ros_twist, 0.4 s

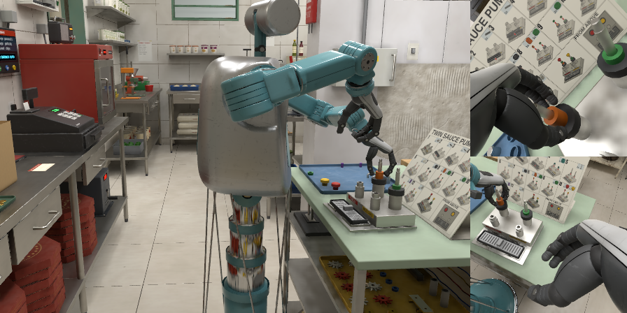R 258 -323 334, -35 43 -83, 94 13 -33, 40, tips 15 19 125, 21 74 125, 4 74 125. L 457 -3 138, 1 3 -100, -100 5 -1, 33, tips 15 -23 124, 24 -71 125, 6 -71 125. Base. Camera -53 -1414 529, 1 97 -23, 100 -1 0

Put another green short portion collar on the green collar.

right_twist: {linear: {x: 0.000, y: 0.000, z: 0.000}, angular: {x: 0.00, y: 0.00, z: 0.00}}
right_gripper: {position: 0.040}
right_thumb: {thumb_x: 0.000, thumb_y: 0.000, thumb_z: 0.000}
right_index: {index_x: 0.000, index_y: 0.000, index_z: 0.000}
right_middle: {middle_x: 0.000, middle_y: 0.000, middle_z: 0.000}
left_twist: {linear: {x: -0.008, y: 0.038, z: 0.161}, angular: {x: 0.00, y: 0.00, z: -0.09}}
left_gripper: {position: 0.038}
left_thumb: {thumb_x: 0.000, thumb_y: 0.003, thumb_z: 0.000}
left_index: {index_x: 0.000, index_y: -0.002, index_z: 0.000}
left_middle: {middle_x: 0.000, middle_y: -0.004, middle_z: 0.000}
cmd_vel: {linear: {x: 0.000, y: 0.000}, angular: {z: 0.000}}
